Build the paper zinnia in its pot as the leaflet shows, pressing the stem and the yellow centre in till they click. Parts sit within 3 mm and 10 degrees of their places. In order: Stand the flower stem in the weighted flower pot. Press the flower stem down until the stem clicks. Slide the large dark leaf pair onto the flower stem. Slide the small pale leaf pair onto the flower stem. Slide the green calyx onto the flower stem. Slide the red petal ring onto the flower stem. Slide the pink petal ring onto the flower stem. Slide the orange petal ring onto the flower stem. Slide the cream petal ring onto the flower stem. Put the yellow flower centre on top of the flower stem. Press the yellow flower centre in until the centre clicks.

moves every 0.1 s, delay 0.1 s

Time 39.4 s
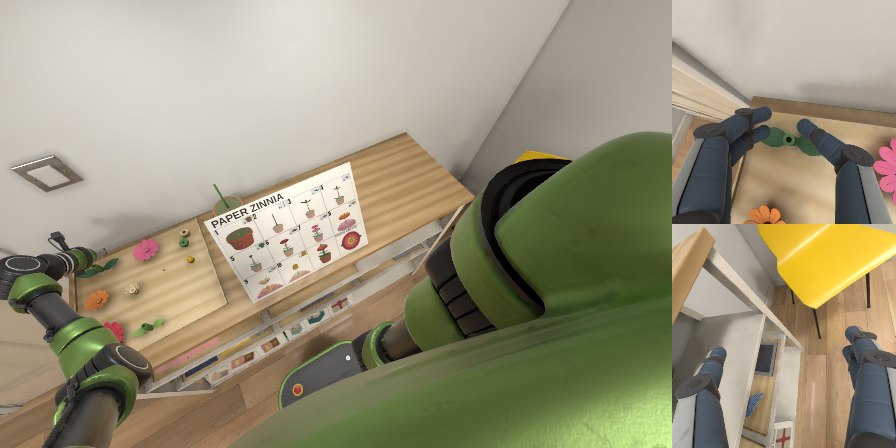C559 R610716340542563565562533429126t500425646i512574647m488574647e524656261 L307682330443573538575529559028t500523646i512478646m488478646e397637249

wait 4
L502499500
hold
hold
hold
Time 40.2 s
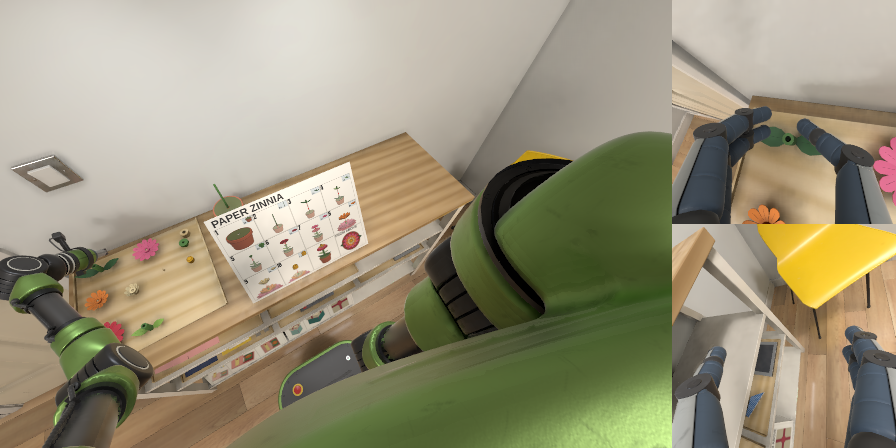C559 R610716340542563565562533429126t500425646i512574647m488574647e524656261 L307682330443573538575529559028t500523646i512478646m488478646e397638249

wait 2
L503498496
L506497493
L506497493500499501500
L505497495
hold
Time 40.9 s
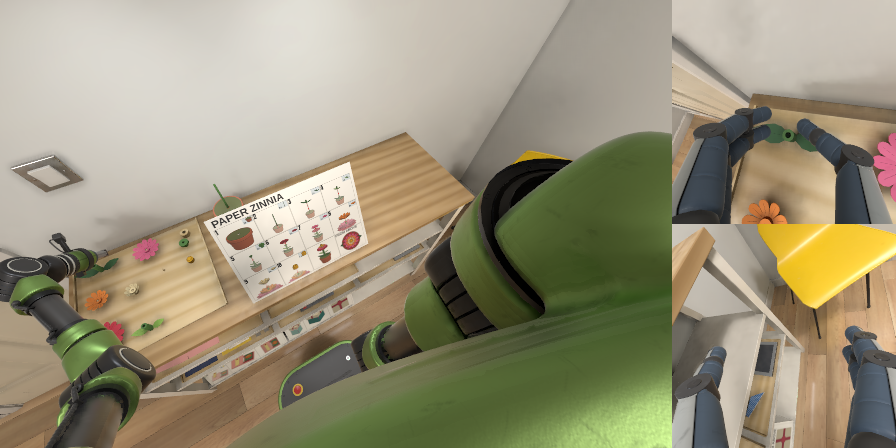C559 R610716340542563565562533429126t500425646i512574647m488574647e524656261 L309682329442573538575529559028t500523646i512478646m488478646e399639248

L502499499500500500500
hold
hold
hold
hold
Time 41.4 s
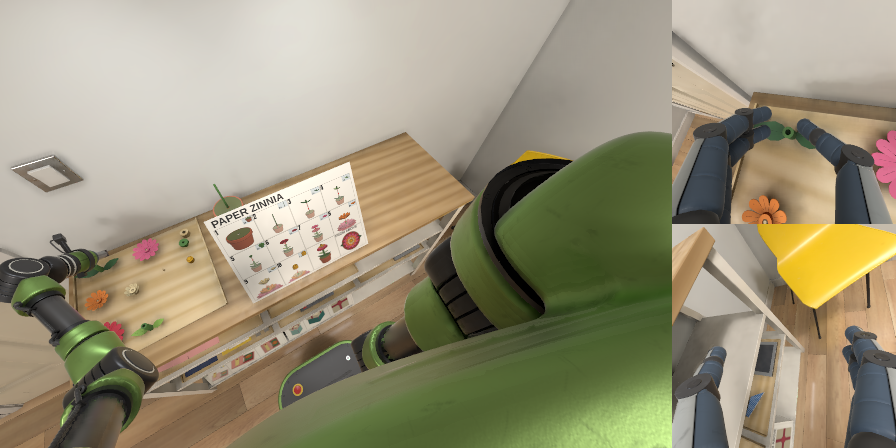C559 R610716340542563565562533429126t500425646i512574647m488574647e524656261 L309682328442572537575529559028t500523646i512478646m488478646e399640247

hold
L500506499t500497499i500501500m500501500
L500513499t500493498i500504499m500504499
L500520499t500497499i500501500m500501500
L500521499t500494498i500505499m500505499
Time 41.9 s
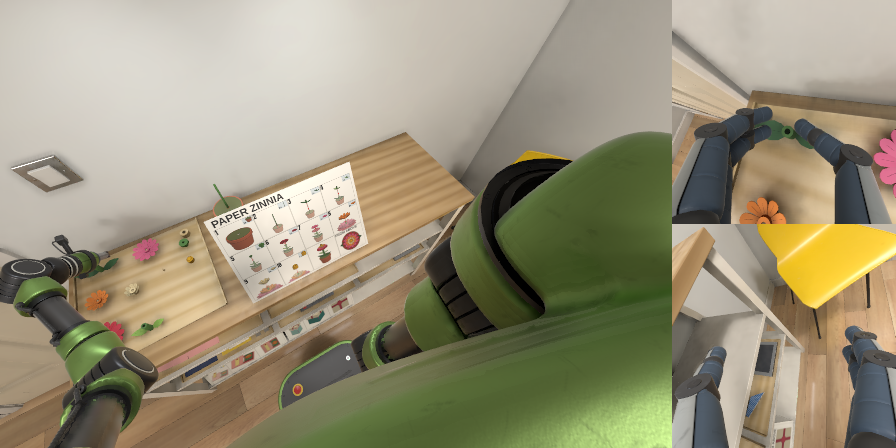C559 R610716340542563565562533429126t500425646i512574647m488574647e524656261 L309684328442573537575529559022t500519645i512480646m488480646e399639248

L500519499t500503501i500500501m500500501
L500514499
hold
Lm500499500
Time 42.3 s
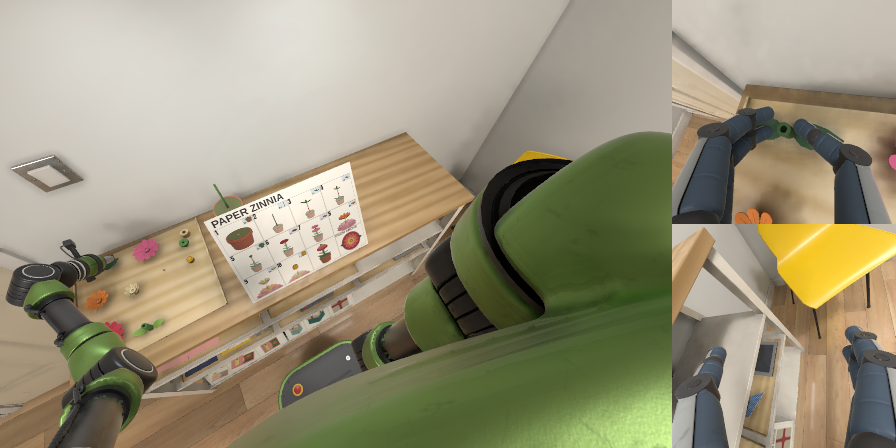C559 R610716340542563565562533429126t500425646i512574647m488574647e524656261 L309690328442573537575529559023t500520645i512481647m488481647e399639248

L501500500
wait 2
Lt500496500i500505500m500505500
hold
Lt500495500i500506500m500505500
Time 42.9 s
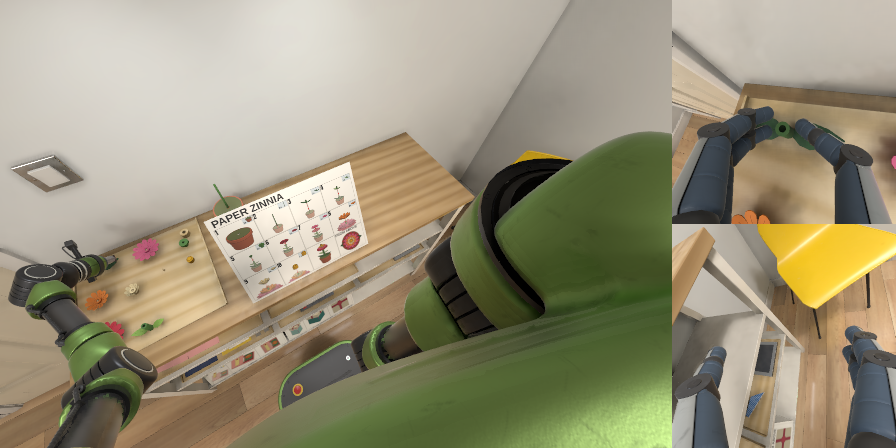C559 R610716340542563565562533429126t500425646i512574647m488574647e524656261 L309691328442572537575529559023t500521645i512481647m488481647e399639248

Lt500495500i500506500m500505500
Lt500495500i500506500m500505500
Lt500495500i500506500m500505500
Lt500501500i500506500m500501500
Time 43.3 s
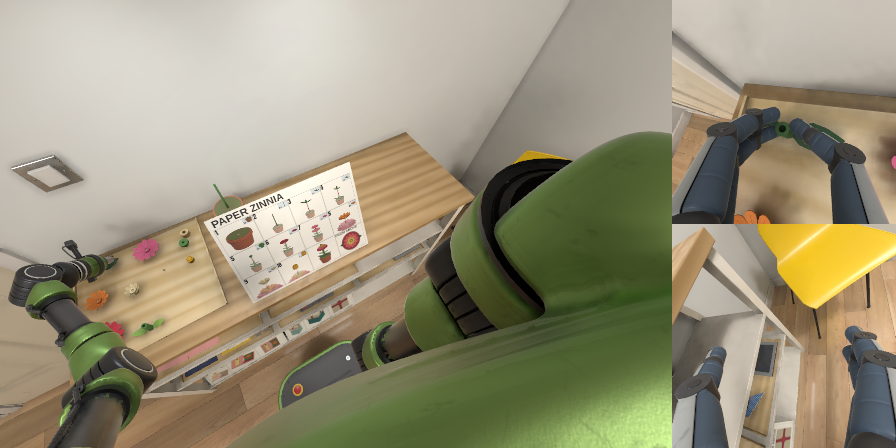C559 R610716340542563565562533429126t500425646i512574647m488574647e524656261 L309691328442573537575529559010t500515645i512488647m488487647e399639248

Lt500501500i500506500
Lt500498499i500501499m500503499
hold
hold
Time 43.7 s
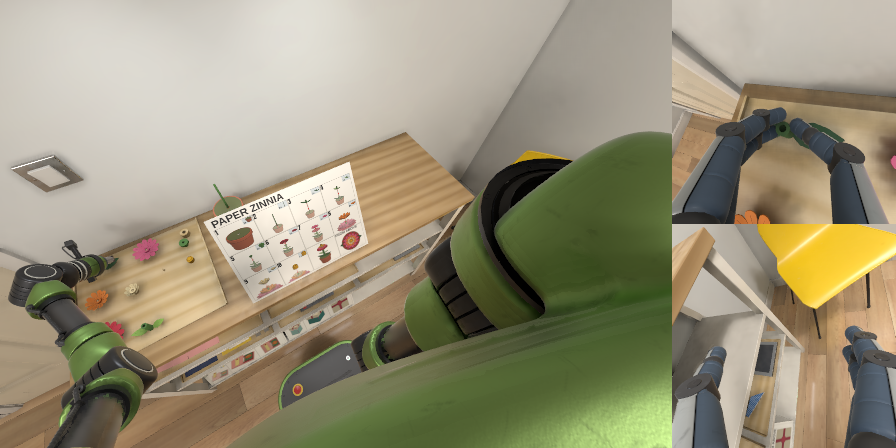C559 R610716340542563565562533429126t500425646i512574647m488574647e524656261 L309691328442572537575529559007t500515646i512494647m488487647e399639248

hold
L501495499
L501490499
L502484500500501500500
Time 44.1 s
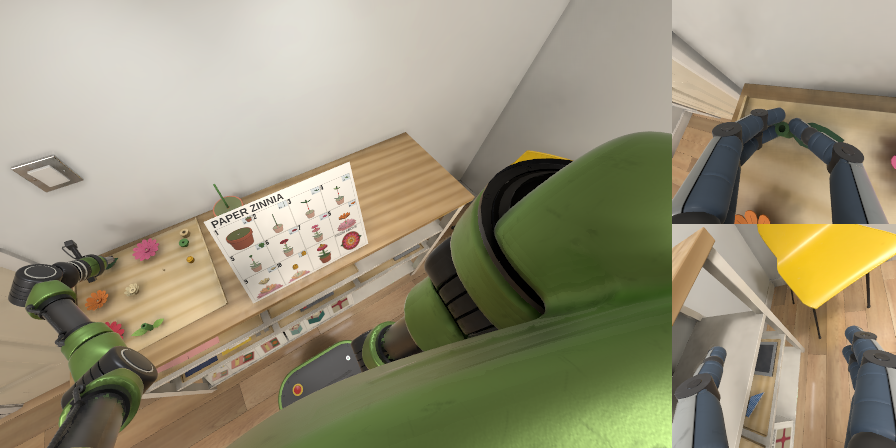C559 R610716340542563565562533429126t500425646i512574647m488574647e524656261 L309691328442573537575529559007t500514645i512493646m488487647e399639248

L505478502500502500500
L512469505500504500500
L520458510500507500500
L530452515500509500500
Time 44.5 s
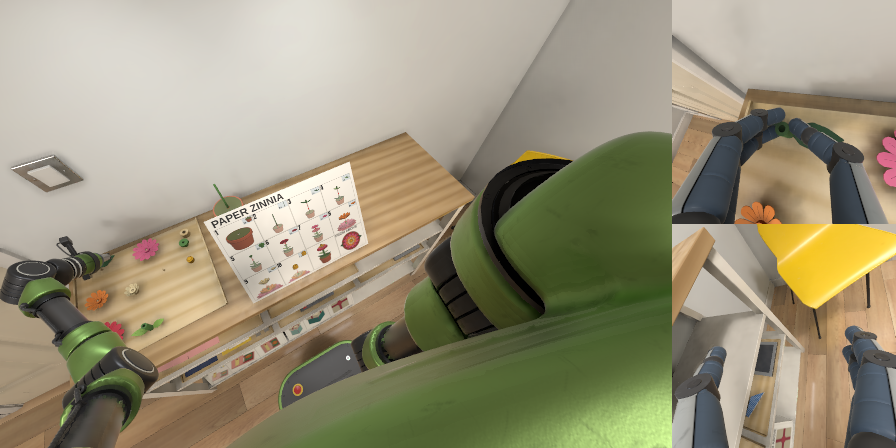C559 R610716340542563565562533429126t500425646i512574647m488574647e524656261 L310685329443573538576529558007t500514645i512493646m488487647e399640248

L539450520500512500500
L548455525500513500500
L553460528500514500500
L557466530500515500500
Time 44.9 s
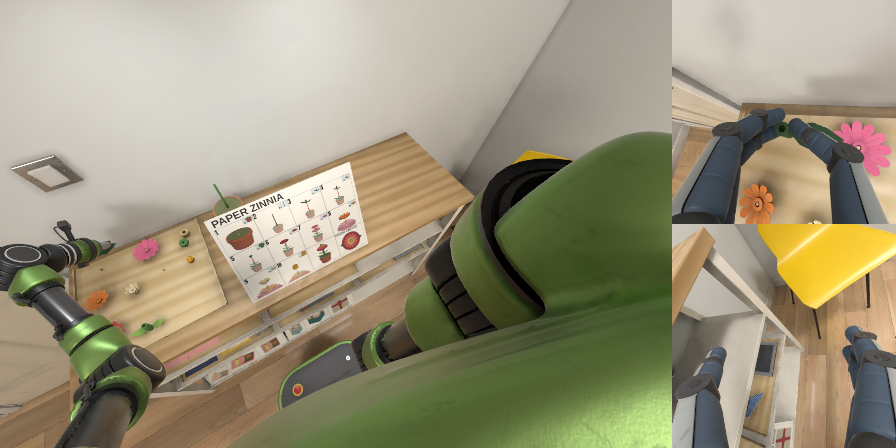C559 R610716340542563565562533428126t500425646i512574647m488574647e524656261 L320671334447572544582529550007t500514645i512493646m488487647e402641249

L559469531500515500500
L560471531500515500500
L560471531500515500500
L560472531500515499500
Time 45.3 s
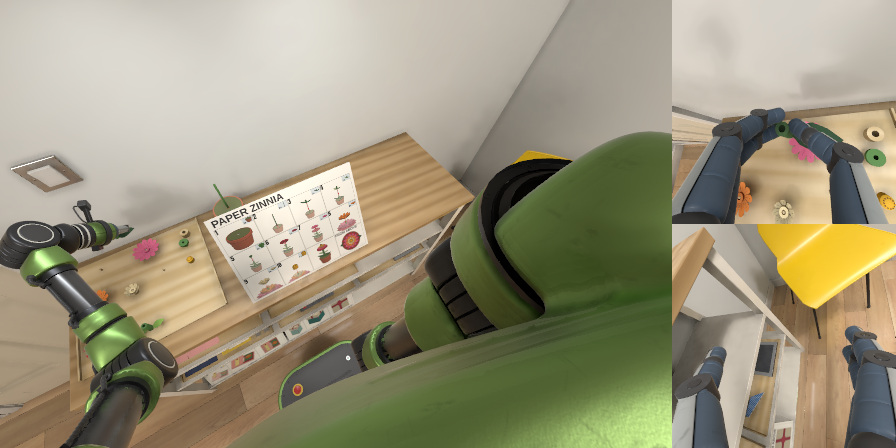C559 R610716340542563565562533428126t500425646i512574647m488574647e524656261 L338661344455572552588530536007t500514645i512493646m488487647e407642252

L560472531500515499500
L560474532500515499500
L559476531500515500500
L559479531500515500500
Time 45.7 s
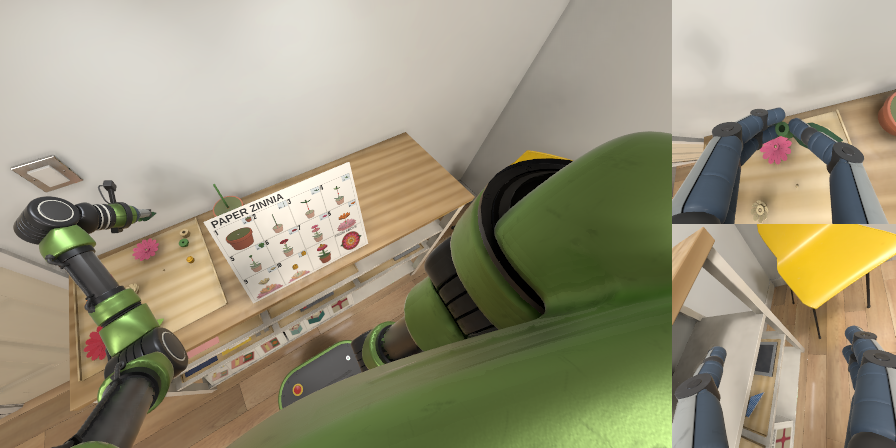C559 R610717340542563565562533428126t500425646i512574647m488574647e523656261 L356652354464573558593529522007t500514645i512493646m488487647e411641257

L558481531500515500500
L558483531500515499500
L558486531500515499500
L557490530500515499500
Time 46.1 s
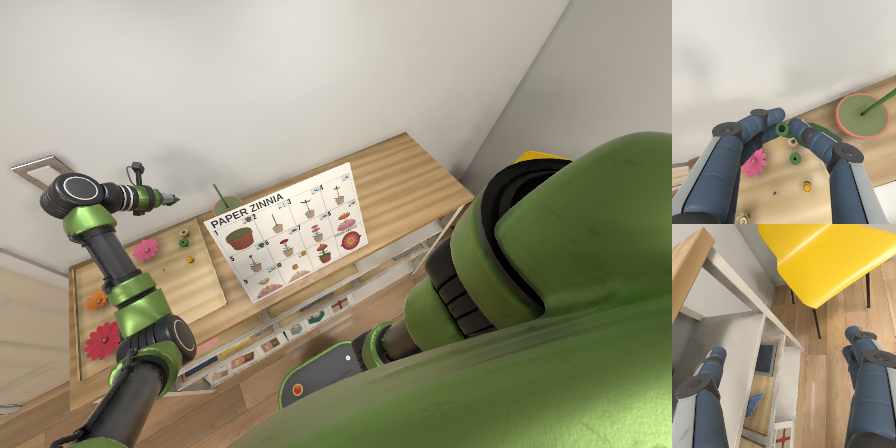C559 R610717340542563565562533428126t500425646i512574647m488574647e523656261 L374646364473573563595529507007t500514645i512493646m488487647e414639263

L556493529500515500500
L555496528501515500500
L552498527501514500500
L543499523501511500500
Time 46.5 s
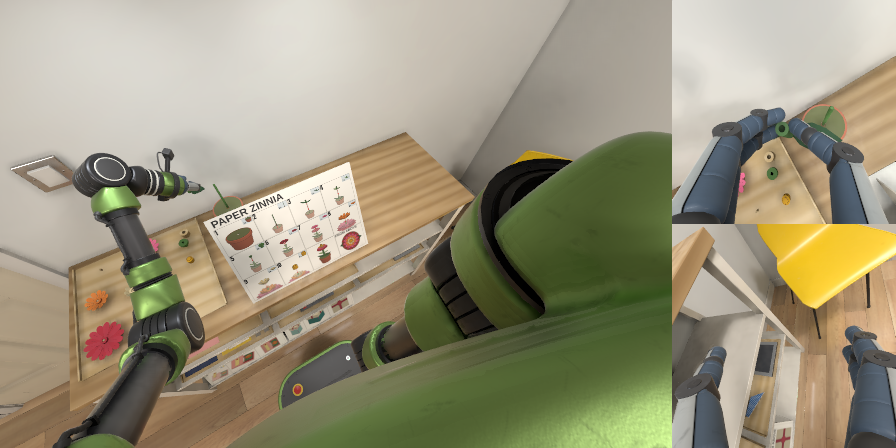C559 R610717340542563565562533428126t500425646i512574647m488574647e523656261 L390644372482573566596529494007t500514645i512493646m488487647e419637269

L533500517500509499500
L521500510
hold
hold
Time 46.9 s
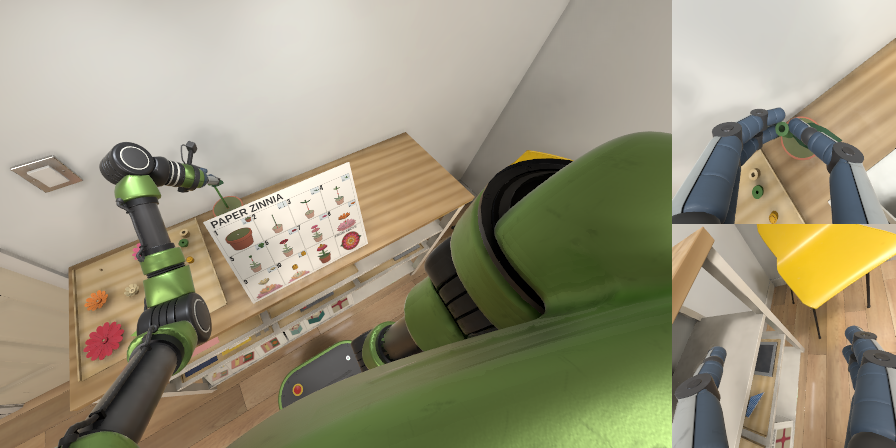C559 R610717340542563565562533428126t500425646i512574647m488574647e523656261 L403644379490573568594529482006t500514645i512493646m488487647e422635273

hold
hold
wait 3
L499499498
hold
